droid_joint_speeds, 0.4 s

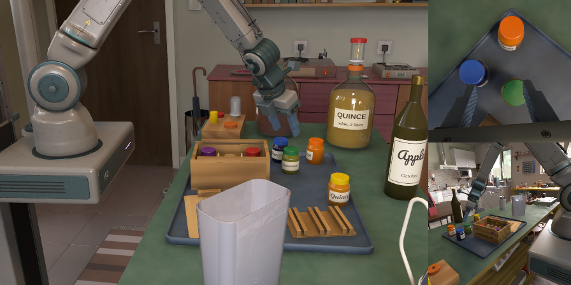R joints -12 31 -6 111 54 24 -84, 604 125 124, 34 32 -89, 69 -72 0, 56. Torso joints 515. Camera 478 -916 466, -6 94 -35, 100 6 -1

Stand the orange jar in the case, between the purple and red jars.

[0.01, 0.36, 0.13, -0.54, 0.20, -0.05, 0.02, 0.49, -0.002]
